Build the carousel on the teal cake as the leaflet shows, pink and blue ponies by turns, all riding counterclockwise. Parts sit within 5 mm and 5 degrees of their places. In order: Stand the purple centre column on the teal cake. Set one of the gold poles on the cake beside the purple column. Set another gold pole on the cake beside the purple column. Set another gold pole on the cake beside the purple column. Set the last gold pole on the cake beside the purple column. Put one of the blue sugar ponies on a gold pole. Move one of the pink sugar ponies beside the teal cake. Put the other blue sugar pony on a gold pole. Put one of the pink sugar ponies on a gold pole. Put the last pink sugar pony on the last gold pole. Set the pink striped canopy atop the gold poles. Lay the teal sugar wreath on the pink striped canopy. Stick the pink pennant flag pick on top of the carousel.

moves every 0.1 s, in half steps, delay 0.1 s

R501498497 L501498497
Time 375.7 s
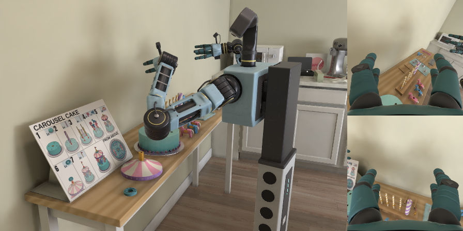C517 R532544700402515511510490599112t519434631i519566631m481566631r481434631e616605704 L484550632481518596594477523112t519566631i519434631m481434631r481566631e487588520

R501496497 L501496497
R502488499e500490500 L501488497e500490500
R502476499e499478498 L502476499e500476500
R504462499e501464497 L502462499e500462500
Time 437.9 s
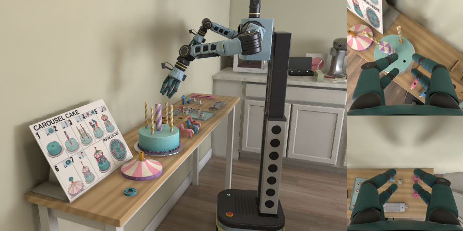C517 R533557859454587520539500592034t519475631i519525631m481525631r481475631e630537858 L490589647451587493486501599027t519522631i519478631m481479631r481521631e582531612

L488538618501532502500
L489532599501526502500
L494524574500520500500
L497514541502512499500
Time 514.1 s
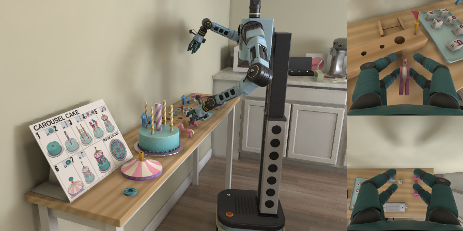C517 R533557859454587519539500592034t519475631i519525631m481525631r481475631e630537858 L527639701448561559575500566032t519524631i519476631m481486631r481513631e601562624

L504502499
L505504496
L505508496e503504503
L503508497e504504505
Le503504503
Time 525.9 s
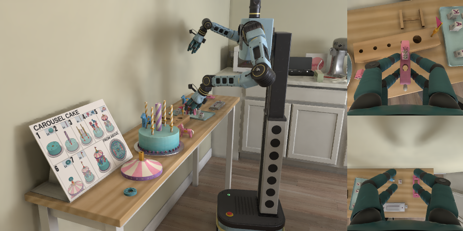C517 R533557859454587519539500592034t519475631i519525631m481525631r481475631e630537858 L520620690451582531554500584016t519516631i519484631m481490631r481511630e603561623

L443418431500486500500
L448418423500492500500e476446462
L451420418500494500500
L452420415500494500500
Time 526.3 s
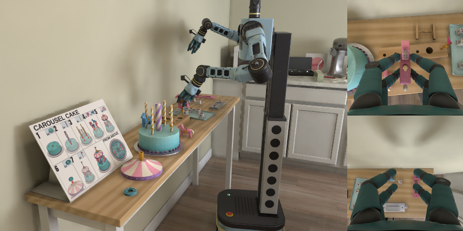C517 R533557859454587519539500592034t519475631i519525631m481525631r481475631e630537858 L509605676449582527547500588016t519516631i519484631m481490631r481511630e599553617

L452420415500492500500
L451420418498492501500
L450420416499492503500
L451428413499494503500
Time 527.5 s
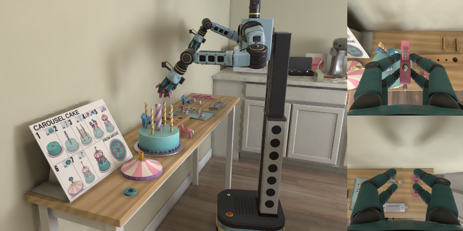C517 R533557859454587519539500592034t519475631i519525631m481525631r481475631e630537858 L488586638447582524540499592016t519516631i519484631m481490631r481511630e593539611

hold
hold
hold
hold
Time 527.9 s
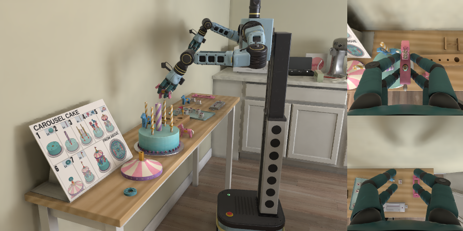C517 R533557859454587519539500592034t519475631i519525631m481525631r481475631e630537858 L488587638447582523540500592016t519516631i519484631m481490631r481511630e593539611

hold
L503498501
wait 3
L504502499
L504508499
L504512499500502500500t500499500
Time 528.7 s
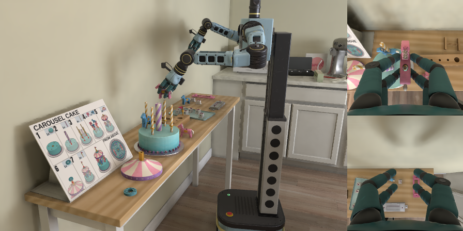C517 R533557859454587519539500592034t519475631i519525631m481525631r481475631e630537858 L488587638447582523540500592016t519516631i519484631m481490631r481511630e593539611

L502512499i500502499
L503512501
L504512501
hold
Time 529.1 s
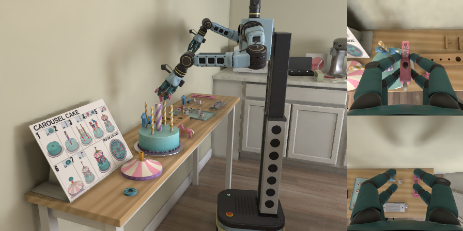C517 R533557859454587519539500592034t519475631i519525631m481525631r481475631e630537858 L488590638447582524540500591015t519516631i519485631m481490631r481511630e593540612

L504504499t500498500i500501500m500496500r500503501
Li500501501m500495500r500504501
Lm500495500r500504501
Lm500496500
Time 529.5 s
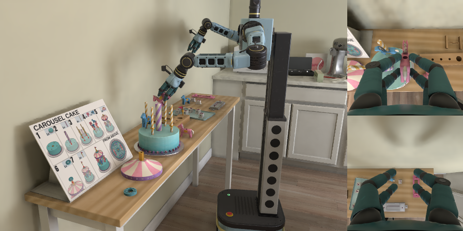C517 R533557859454587519539500592034t519475631i519525631m481525631r481475631e630537858 L488590638447582524540500591013t519514631i519486631m481484631r481515631e593540612

Lm500498500
hold
Lm500501500
Lm500502500
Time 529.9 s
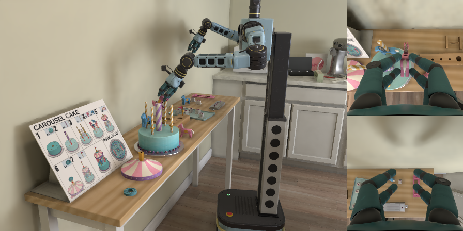C517 R533557859454587519539500592034t519475631i519525631m481525631r481475631e630537858 L488590638447582523540500591013t519514631i519486631m481483631r481516631e593540612

Li500500499r500499499
Lm500503499
Lr500498499
Lm500504499
Lr500497499
hold
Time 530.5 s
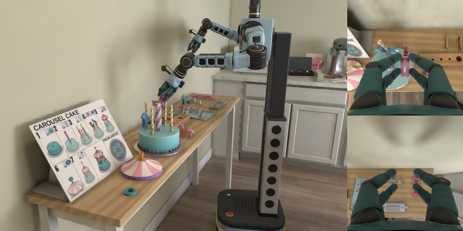C517 R533557859454587519539500592034t519475631i519525631m481525631r481475631e630537858 L488590638447582523540500591013t519514631i519485631m481484631r481516631e593540612

hold
Lm500504499r500496499
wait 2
Lm500507500r500494500
Lm500506501r500495501
hold
Lm500508499r500493500
Lm500512496r500490498
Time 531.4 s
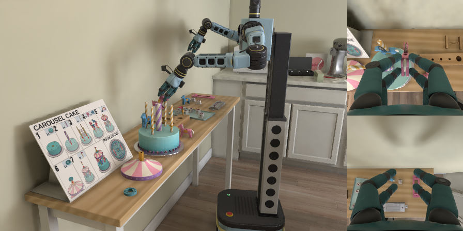C517 R534557859454587519539500592034t519475631i519525631m481525631r481475631e630537858 L488590638447582523540500591013t519514631i519486631m481485633r481516633e593540612

Lr500487495
hold
hold
Lm500503498r500496498
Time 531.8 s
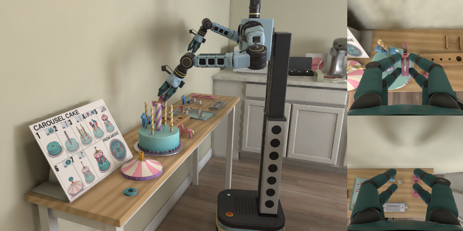C517 R533557859454587519539500592034t519475631i519525631m481525631r481475631e630537858 L488590638447582523540500591013t519514631i519486631m481486633r481514633e593540612

Lm500502498r500495497
hold
Lm500505497r500493497
Lm500508497r500491496
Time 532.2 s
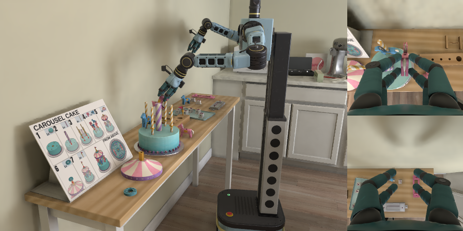C517 R533557859454587519539500592034t519475631i519525631m481525631r481475631e630537858 L488590638447582523540500591013t519514631i519486631m481484633r481514632e593540612

Lm500511497r500489496
Lm500513495r500487495
Lr500488495
hold
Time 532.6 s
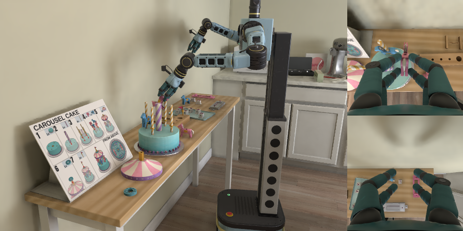C517 R533557859454587519539500592034t519475631i519525631m481525631r481475631e630537858 L488590638447582523540500591013t519514631i519486631m481485632r481513631e593540612

hold
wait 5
Rm500491501r500509501
Rm500484496r500516496
Rm500483496r500517496
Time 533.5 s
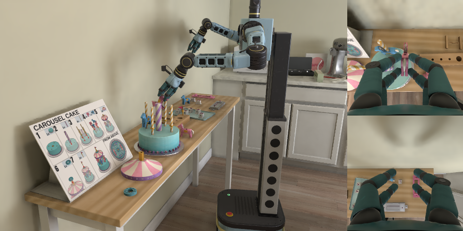C517 R533557859454587519539500592034t519475631i519525631m481519632r481481632e630537858 L488590638447582524540500591013t519514631i519486631m481485632r481513631e593540612

Rm500483494r500517494
Rm500486495r500514495
Rm500490496r500510496
Rm500492497r500508497
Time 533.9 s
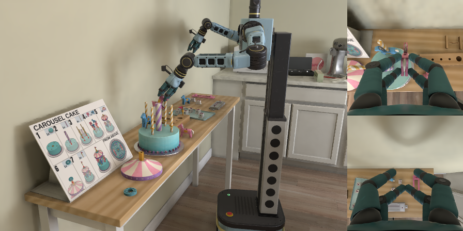C517 R533557859454587519539500592034t519475631i519525631m481506628r481494628e630537858 L488590638447582524540500591013t519514631i519486631m481485632r481513631e593540612

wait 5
R503500501
hold
hold
Rt500492500i500508500
hold
Rt500494500
hold
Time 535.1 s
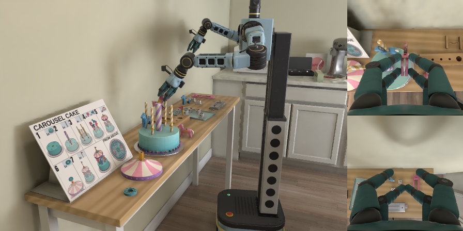C517 R533557859454587519539500592048t519468631i519532631m481506628r481494628e630537858 L488590638447582524540500591013t519514631i519486631m481485632r481513631e593540612

hold
hold
R504498501
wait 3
Lt500508500i500492500
hold
hold
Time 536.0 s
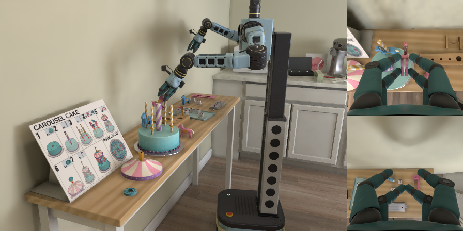C517 R534557859454587519539500592049t519468631i519533631m481506628r481494628e630537858 L488590638447582523540500591023t519520631i519481631m481485632r481513631e593540612

hold
hold
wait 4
L501496502495500491500
L499494503492500482500
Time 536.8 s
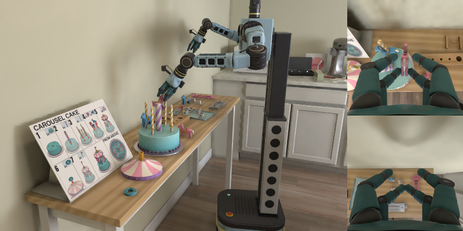C517 R534557859454587519539500592049t519468631i519533631m481506628r481494628e630537858 L488590638447582523540500591028t519522631i519478631m481485632r481513631e592540612

R502500499 L498494501486500471500
L496496499484500465500
L496498501483500462500
L495500504482500460500
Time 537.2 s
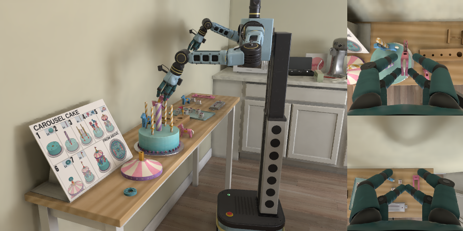C517 R534557859454587520539500592049t519468631i519533631m481506628r481494628e630537858 L488590637462591517540500592028t519522631i519478631m481485632r481513631e582540614

L495502504482500460500
L496502506480500460500
L498502505480500460500
L498502505480500460500
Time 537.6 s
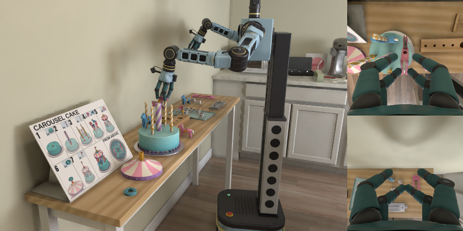C517 R533557859454587520539500592049t519468631i519533631m481506628r481494628e630537858 L487591638488599506540500592028t519522631i519478631m481485632r481513631e569544622

L499504503480500460500
L499506503480500460500
L499508503483500462500
L497508503483500463500r500495498
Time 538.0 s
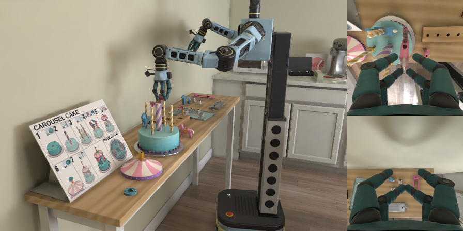C517 R534557859454587520539500592049t519468631i519533631m481506628r481494628e630537858 L487592638513599495540500592028t519522631i519478631m481491630r481507629e556543633

L499508503486500471500
L501506502488500479500
L503504501494502487500
Lm500506497r500495497
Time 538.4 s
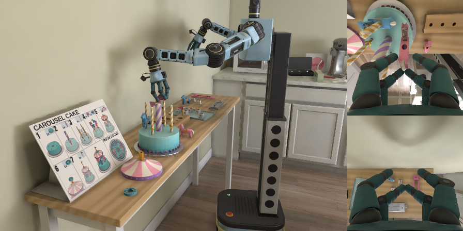C517 R533557860454587519539500592049t519468631i519533631m481506628r481494628e630537857 L487593638528595488540500592028t519522631i519478631m481493629r481506629e548541641

hold
Lm500505498
Lr500495498
hold
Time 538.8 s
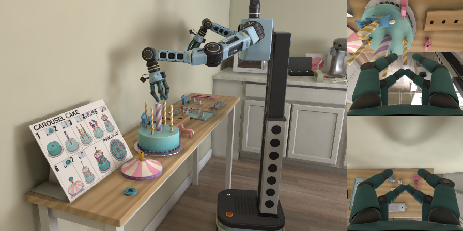C517 R534557859454587519539500592049t519468631i519533631m481506628r481494628e630537857 L487593638528595488541500591028t519522631i519478631m481493629r481506628e548540642

hold
hold
R503512497495504498500t500504500i500495500m500500499r500500499 L504470499t500499500i500501500m500498500r500502500
R502528493488508496500t500503500i500496500m500524503r500476503 L504442499501498502500t500503500i500497500m500482502r500520503e501474485
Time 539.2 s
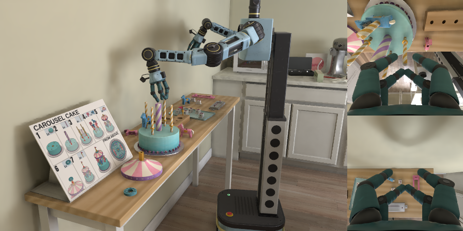C517 R534557859454587519539500592048t519468631i519532631m481506628r481494628e630537857 L487592638528595488541500591028t519522631i519478631m481493629r481506628e548540641

R500548487479516494500 L509428497505492513500e519472456
R498562482472520493500 L519434494510484524500r500516502e541474429
R497574472466524488500m500509501r500491501 L533448491513478532500e567482412
R493578462464524487500 L545458489514476533500e584476406
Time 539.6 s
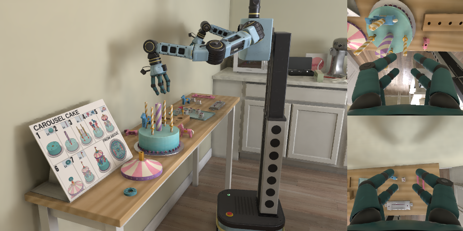C517 R533568856460591510549512586042t519470631i519529631m481528631r481472631e629536858 L489581638517598493534501594034t519525631i519475631m481476631r481524631e555536631

R493578454465526484500 L553466488514474535500e595472408
R493576448464526483500e465442516 L557470487514474533500
R495570447468524481500e462464511 L556472489511476532500
R495562449471524483500e460516499 L552474491508478531500
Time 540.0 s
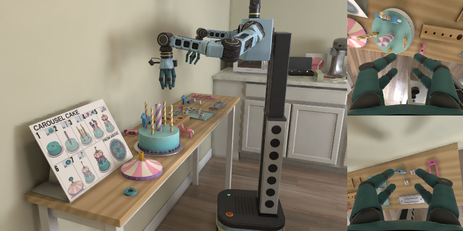C517 R531580848470595498562521576042t519470631i519529631m481529631r481471631e623529860 L496576636499600499521501598034t519525631i519475631m481475631r481525631e572530616

R493560441473522482500e454572484 L550478491507478532500
R489562425473522477500e447594474 L554478490507478533500
R489564411474522473500e437596464 L557480489506476536500
R492560401477524470500 L561482487504476537500
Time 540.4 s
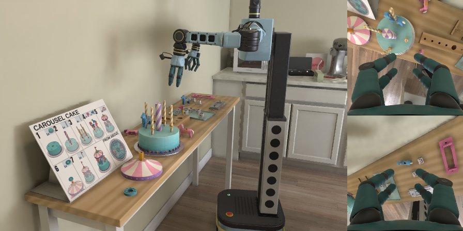C517 R530591837481597485574524562042t519470631i519529631m481529631r481471631e615542857 L504572635479598500508501600034t519525631i519475631m481475631r481525631e590513608

R494556396483524468500 L561486487504476537500
R498552395488524464500 L561488487503478535500
R501548398494524464500 L554490490502480531500
R503542404502526463500 L542492492502484525500
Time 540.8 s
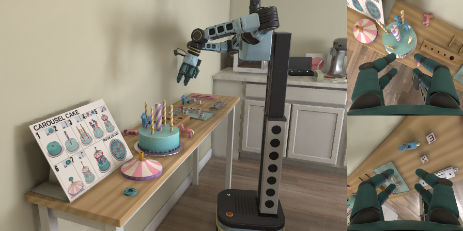C517 R530601819499597477587513549042t519470631i519529631m481529631r481471631e603554848 L513570632458591496494501600034t519525631i519475631m481475631r481525631e607495611

R507538415509526465500 L528496495501490515500
R510534429516526467500
R511532446523526469500 L506500500501498502500
R510530463529524473500e451504468
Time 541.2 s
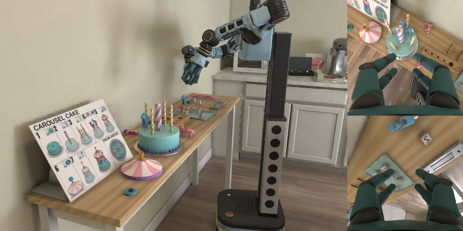C517 R531609804518597483594488532042t519470631i519529631m481529631r481471631e593560840 L517569632451587494487500599034t519525631i519475631m481475631r481525631e611491613

R508528480533524478500e454488482
R508528497535524484500e459480491
R506528511536526488500e463480491
R501526521537524491500e465482491
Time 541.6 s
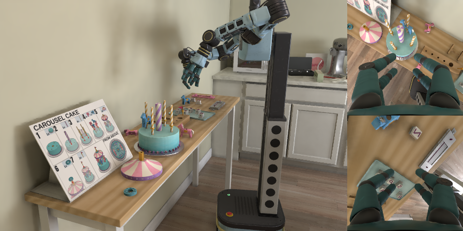C517 R533614802528596500595472514042t519470631i519529631m481529631r481471631e586558837 L517569631451587494487500599034t519525631i519475631m481475631r481525631e612491613

R497526528539524497500e471488489
R493526536540524499500
R491526541539524503500
R488526546540524505500
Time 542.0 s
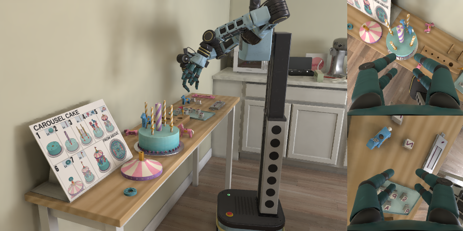C517 R532618807531594516595469495042t519470631i519529631m481529631r481471631e581556834 L517569632451587494487500599034t519525631i519475631m481475631r481525631e612491613

R487524549539524508500
R485524554539524510500
R483524555538524512500e481492488
R480522558539524514500e479490488
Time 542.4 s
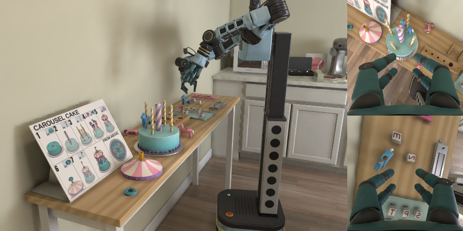C517 R529623816531589532594477475042t519470631i519529631m481529631r481471631e578556832 L517569632451587494487500599034t519525631i519475631m481475631r481525631e612491613

R480520558537522517500
R479516556533520516500
R485512548529518516500e485492488
R487508536521514512500e484488491
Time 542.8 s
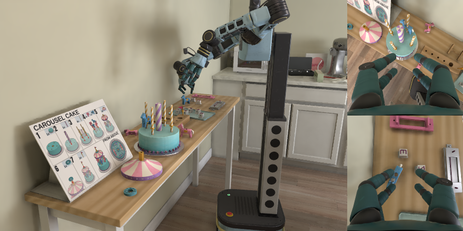C517 R525626826529583547591492459042t519470631i519529631m481529631r481471631e575555829 L517569631451587494487500599034t519525631i519475631m481475631r481525631e612491613

R493504522513508508500
R498502511
hold
hold
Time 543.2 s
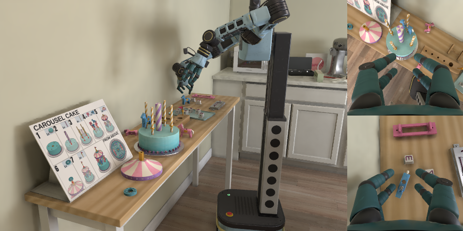C517 R523627830527581552589500454042t519470631i519529631m481529631r481471631e574554829 L517569632451587494487499599034t519525631i519475631m481475631r481525631e612491613

hold
hold
R503508503501510502500t500501500i500498500m500499500r500501500
R502518506501518502500t500505499i500492498m500492498r500508498
R502532506500524500500t500501500i500499500m500499500r500501500
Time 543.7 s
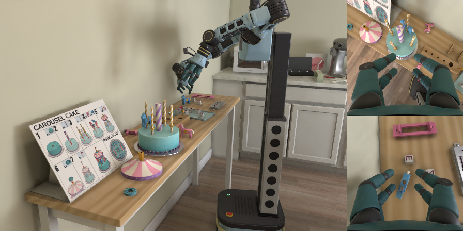C517 R523629830530581550585500448036t519473631i519525631m481526631r481474631e573555828 L517569632451587494487500599034t519525631i519475631m481475631r481525631e612491613

R501546504498522501500t500501500m500499500r500501500
R501562502
R503570501501506502500m500501500r500499500
R503566501
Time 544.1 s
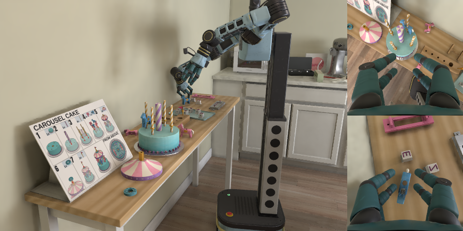C517 R523638831535581547581500441038t519473631i519527631m481527631r481473631e570557819 L517569632451587494487500599034t519525631i519475631m481475631r481525631e612491613

R503552501
R503532501
hold
hold
